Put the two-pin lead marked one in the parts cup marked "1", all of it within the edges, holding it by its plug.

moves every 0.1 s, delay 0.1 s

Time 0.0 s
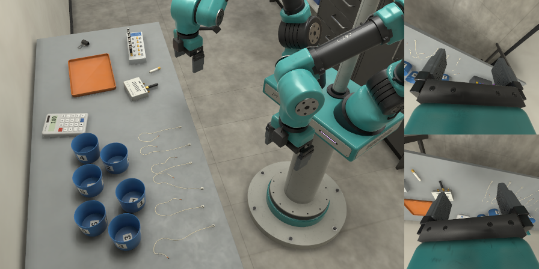C548 R485694506501600501559500420094 L549685401500600500560500420094

hold
L497502501
L492504502500502500491
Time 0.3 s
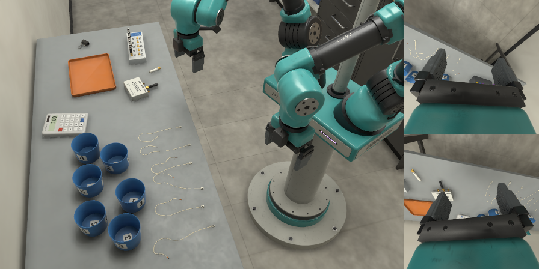C548 R485694506501600501559500420094 L549685401500600500560500420094

L483509504500504500500
L473514506500506500491
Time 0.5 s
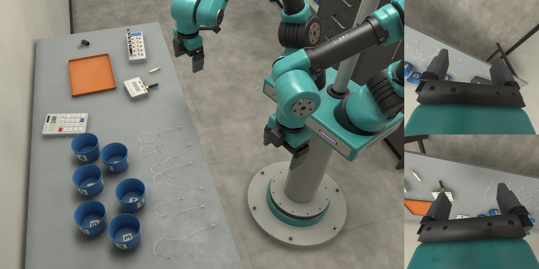C548 R485694506501600501559500420094 L545687402500600500558500418085

L464519508500508500500
L459523510500509500490
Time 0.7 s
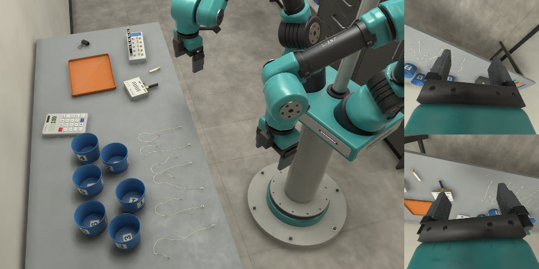C548 R485694506501600501559500420094 L538691403500600500553500415076

L458526510500510500500
L458527510500511500488
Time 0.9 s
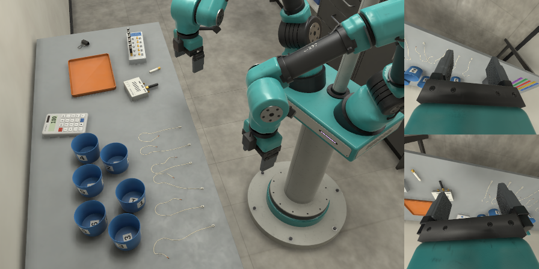C548 R485694506501600501559500420094 L529696405500600500546500411067

L458529510500512500500
L460530509500512501485
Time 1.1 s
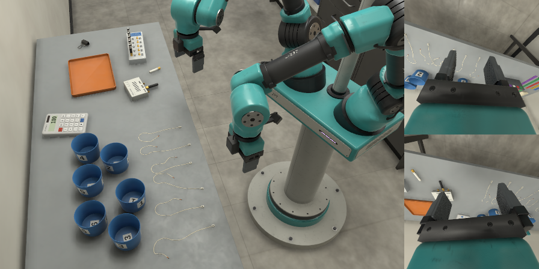C548 R485694506501600501559500420094 L519702407501600500538500407056

L462532508500513501500
L464534509500514500483
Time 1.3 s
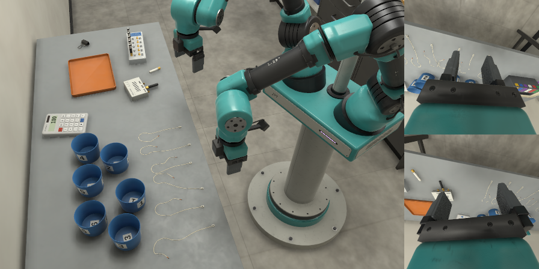C548 R485694506501600501559500420094 L511709409500600500529500404043

L467537508500515500500
L471539507500516501500
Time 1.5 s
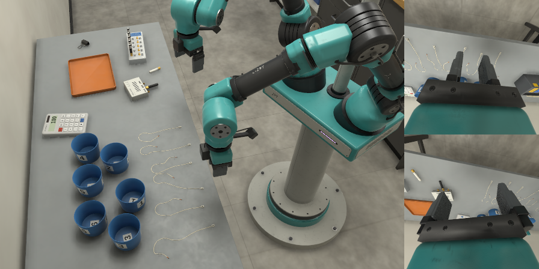C548 R485694506501600501559500420094 L503717411501600500518500402030

L477539505500515501500
L484537503500513500500
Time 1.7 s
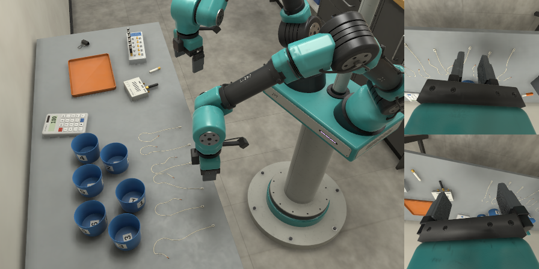C548 R485694506501600501559500420094 L498726412500600500506500400030

L491531502500509500500
L496521501
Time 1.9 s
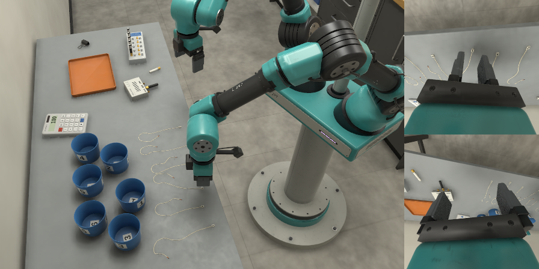C548 R485694506501600501559500420094 L496733412501600500499500400030

L499511500
hold
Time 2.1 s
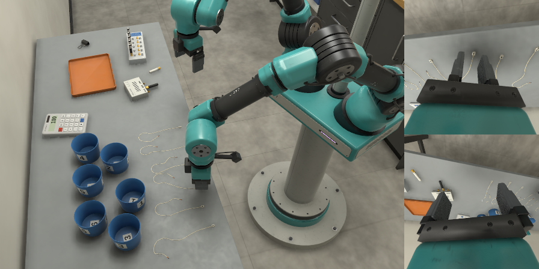C548 R485694506501600501559500420094 L496736412500600500498500400030

hold
L501500500500500500496
L501501499
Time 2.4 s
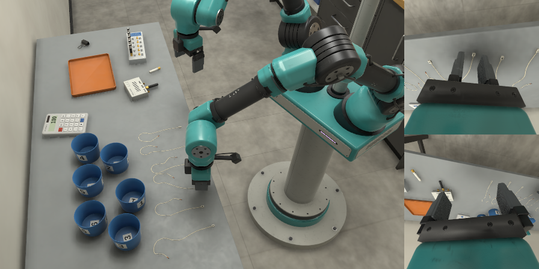C548 R485694506501600501559500420094 L496736412500600500498500400030

L502502498500500500494
L503503498
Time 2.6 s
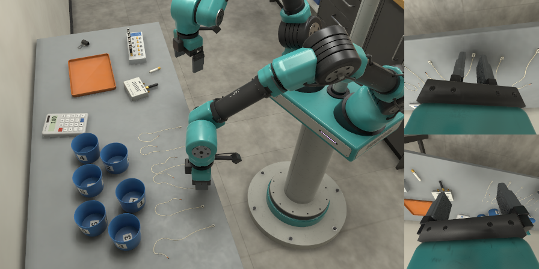C548 R485694506501600501559500420094 L496736412500600500498500400023

L503504499500500500496
L502504499
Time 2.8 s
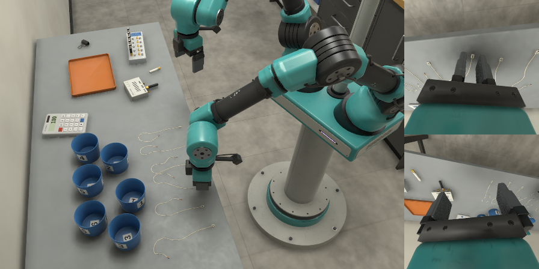C548 R485694506501600501559500420094 L497737412500600500498500400019

L501505499
L501505500
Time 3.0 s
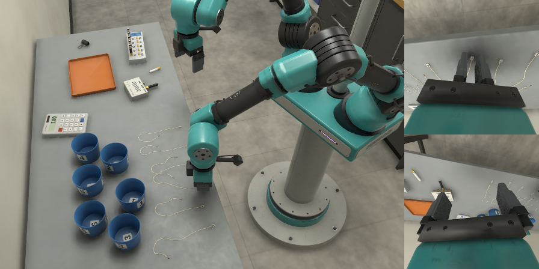C548 R485694506501600501559500420094 L497738411500600500498500400018

L500505500
L500504500500501501500
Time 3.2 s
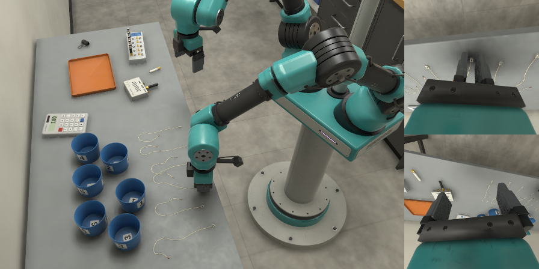C548 R485694506501600501559500420094 L497739411500600500498500400018

L500504500
L500504500
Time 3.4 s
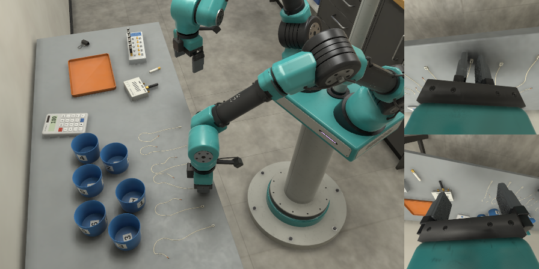C548 R485694506501600501559500420094 L497740411500600500498500400018

L500505500
L500504500
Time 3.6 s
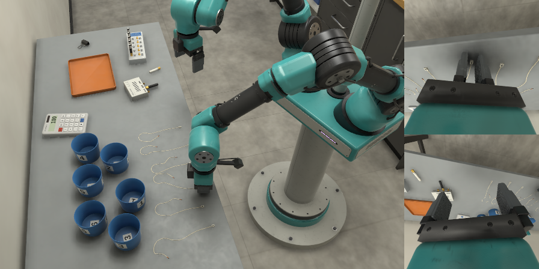C548 R485694506501600501559500420094 L497741411500600500497500400018

L500504500
L500504500
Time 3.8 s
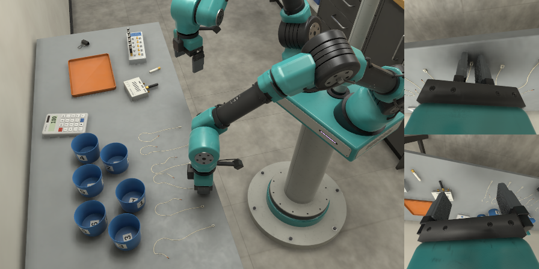C548 R485694506501600501559500420094 L497742411500600500498500400018

L500500500
hold
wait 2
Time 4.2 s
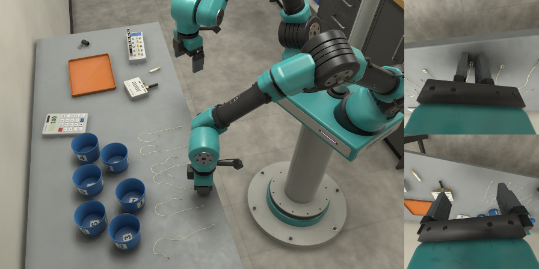C548 R485694506501600501559500420094 L497742411500600500497500400018

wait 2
L500500500500500500488
hold
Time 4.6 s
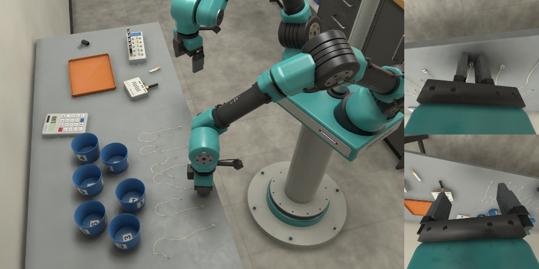C548 R485694506501600501559500420094 L497742411500600500497500400015

hold
hold
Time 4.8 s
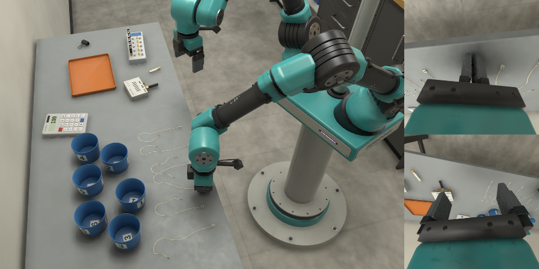C548 R485694506501600501559500420094 L497742411500600500498500400006

L500500500500500500497
hold
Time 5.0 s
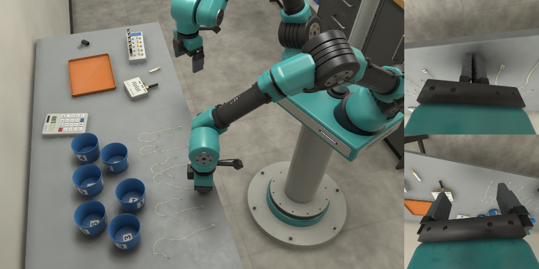C548 R485694506501600501559500420094 L497742411500600500497500400005

hold
L497490499499499501506
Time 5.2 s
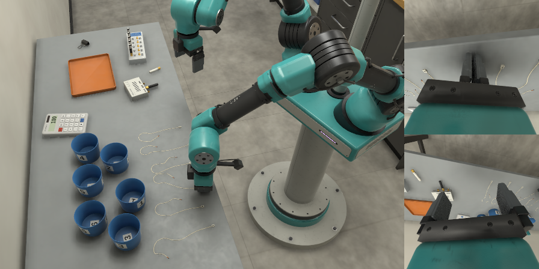C548 R485694506501600501559500420094 L497742411500600500498500400005

L493479498499499502500
L488464497498500503500
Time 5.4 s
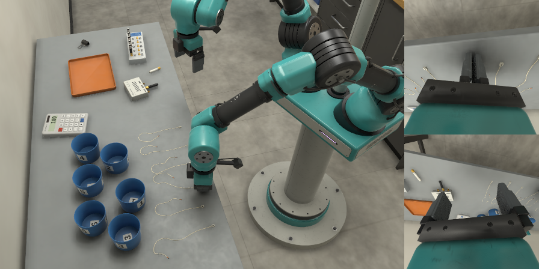C548 R485694506501600501559500420094 L496737411498600499498499400005

L484454495498500504500
L481448494497500506500
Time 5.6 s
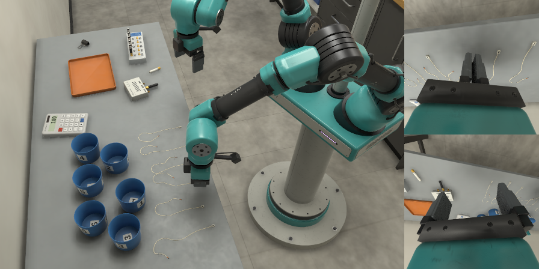C548 R485694506501600501559500420094 L492728410495600497498497400005

L480449493497500507500
L480450494497500507500
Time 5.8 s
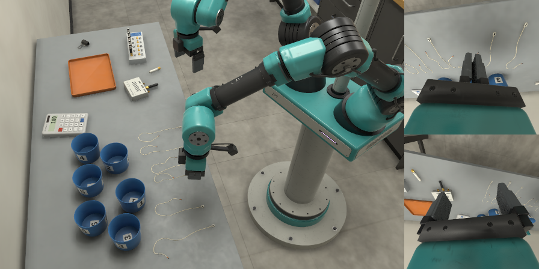C548 R485694506501600501559500420094 L488716408490599495498495400005

L480449493497500506500
L479450494497500506500
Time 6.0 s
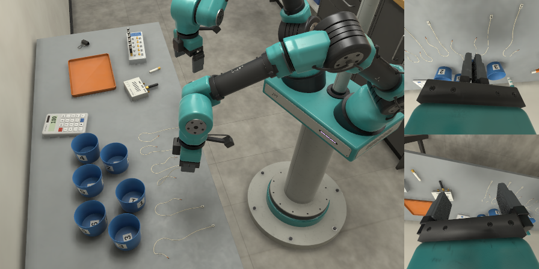C548 R485694506501600501559500420094 L484705407486599493499492400005

L479450494498500507500
L479452493497500507500
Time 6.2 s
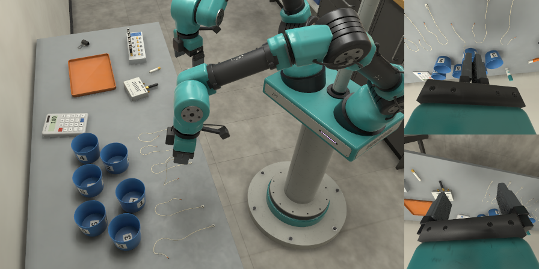C548 R485694506501600501559500420094 L479694405481598491499491400005

L479456493497500507500
L479462494497500507500
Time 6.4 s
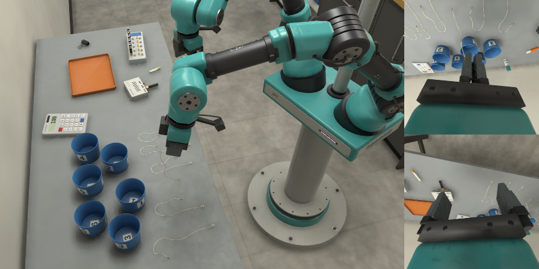C548 R485694506501600501559500420094 L475684404476596489500488401005

L480468493497500507500
L480474493497500506500
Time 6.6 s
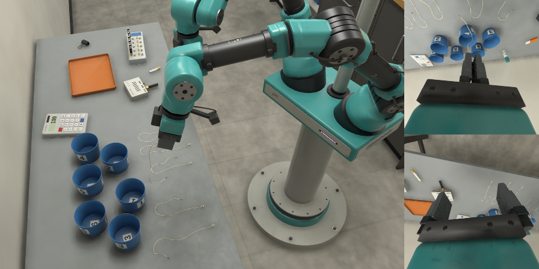C548 R485694506501600501559500420094 L470677402471595487500486401005

L479480493497500507500
L479488493497500507500
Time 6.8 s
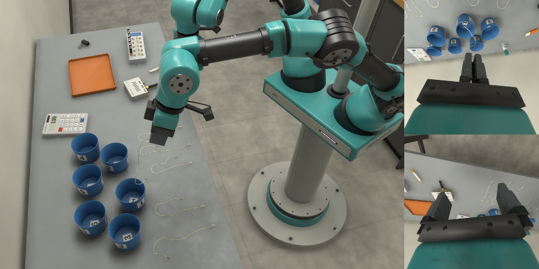C548 R485694506501600501559500420094 L466672400467593484501484401005

L479493493497500507500
L478498494497500507500
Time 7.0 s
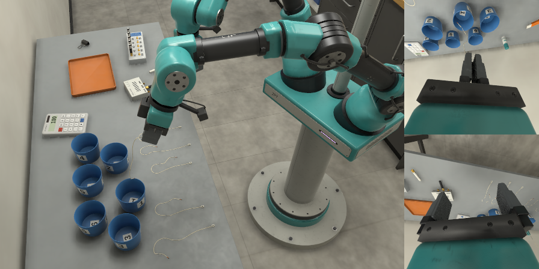C548 R485694506501600501559500420094 L461671399462591482502482402005

L480499494498500507500
L483500494498500505500
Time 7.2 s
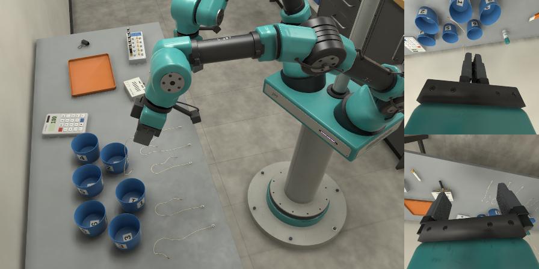C548 R485694506501600501559500420094 L457670397458589481503480402005

L488500495498500504500
L493500498
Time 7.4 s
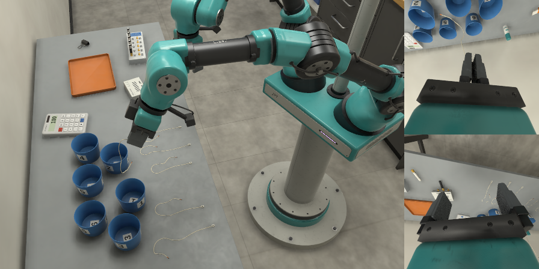C548 R485694506501600501559500420094 L454670396455587479503479402005

hold
hold
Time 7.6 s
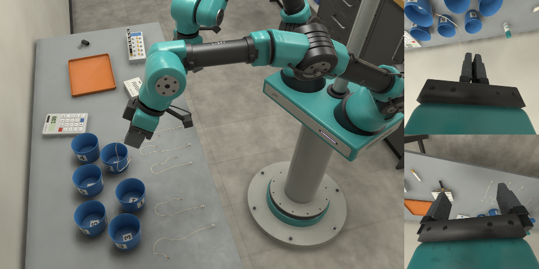C548 R485694506501600501559500420094 L453671396455587479504478402005

hold
hold
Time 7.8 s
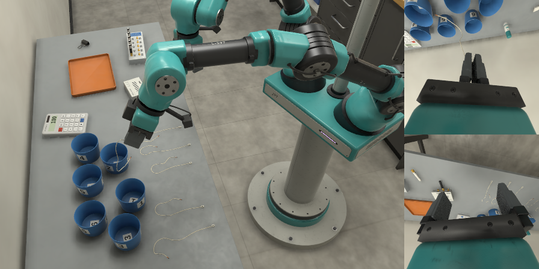C548 R485694506501600501559500420094 L454670396455587479504478402005

hold
hold
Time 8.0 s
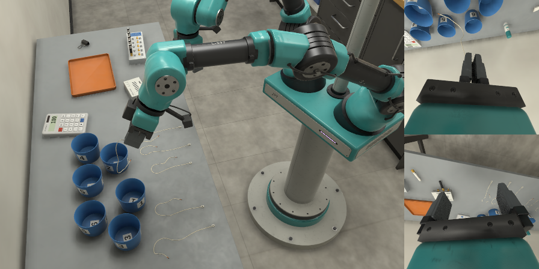C548 R485694506501600501559500420094 L454670396455587479504478402005

hold
hold
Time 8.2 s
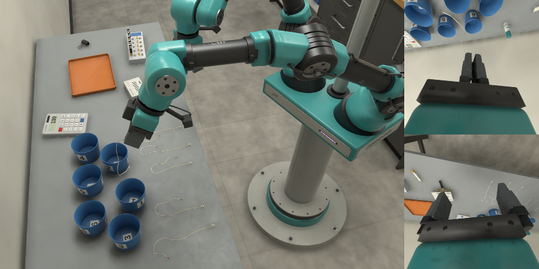C548 R485694506501600501559500420094 L454670396455587479504478402005

hold
hold
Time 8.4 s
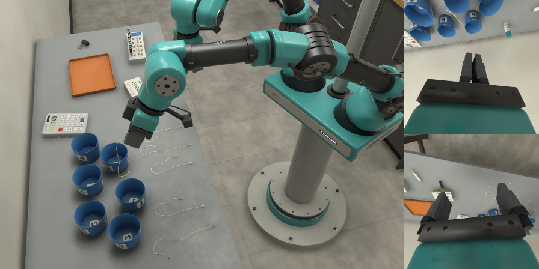C548 R485694506501600501559500420094 L454670396455587479504478402005

hold
hold
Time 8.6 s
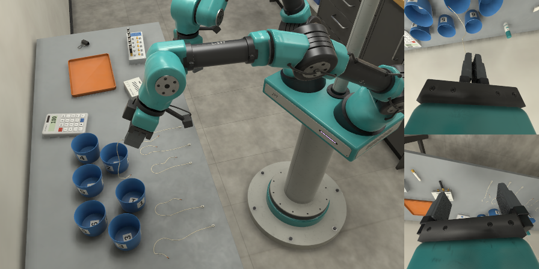C548 R485694506501600501559500420094 L454670396455587479504478402005

hold
hold
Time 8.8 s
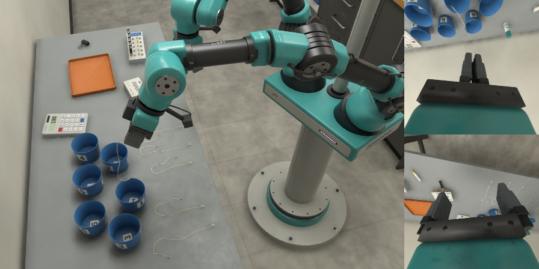C548 R485694506501600501559500420094 L454670396455587479504478402005

hold
hold
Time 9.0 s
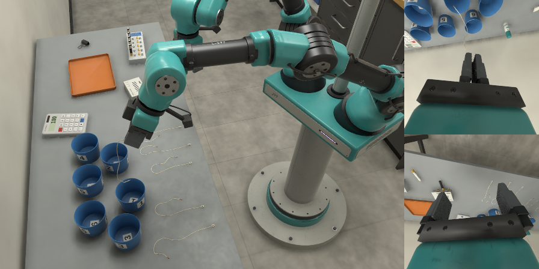C548 R485694506501600501559500420094 L454670396455587479504478402005

hold
hold
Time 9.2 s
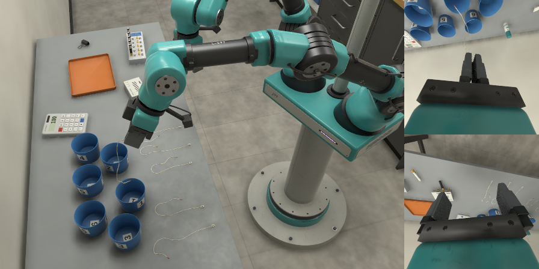C548 R485694506501600501559500420094 L454670396455587479504478402005

hold
hold
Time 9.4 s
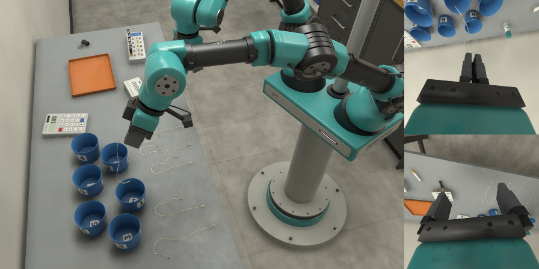C548 R485694506501600501559500420094 L454670396455587479504478402005

L500504500
L500509500
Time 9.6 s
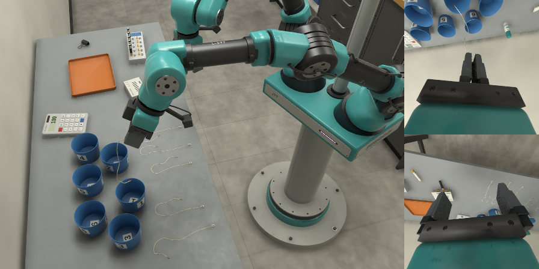C548 R485694506501600501559500420094 L454671396455587479504478402005

L500517500
L499524500
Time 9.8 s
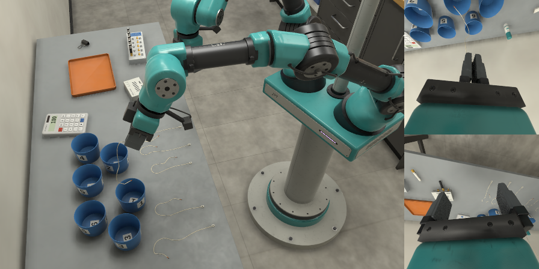C548 R485694506501600501559500420094 L454674396455587479503478402005

L499528501500501499500
L500529502501502498500
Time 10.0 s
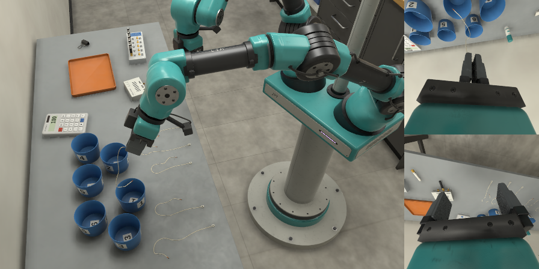C548 R485694506501600501559500420094 L453680396455587479503478402005

L500529503501502496500
L500529503501504494500
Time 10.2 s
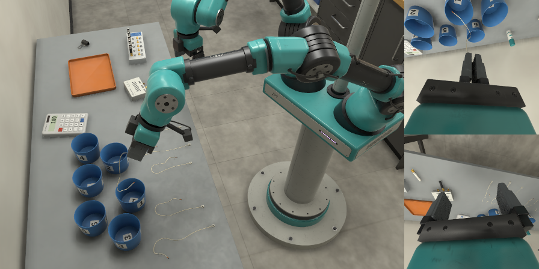C548 R485694506501600501559500420094 L453687397457588481501479402005

L499529503500506493500
L498528501500509492500
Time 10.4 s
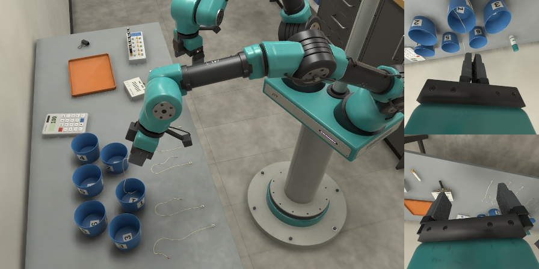C548 R485694506501600501559500420094 L453693397461590483495480402005

L497526501499512491500
L497524500498514490500
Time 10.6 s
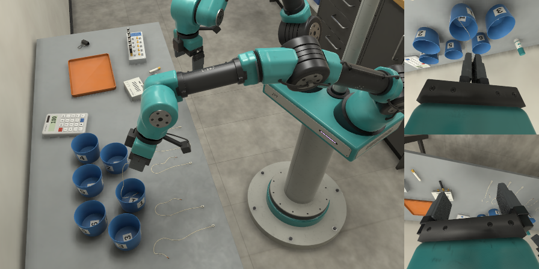C548 R485694506501600501559500420094 L453699398466593486486480403005

L497523500497515491500
L496523500497516493500
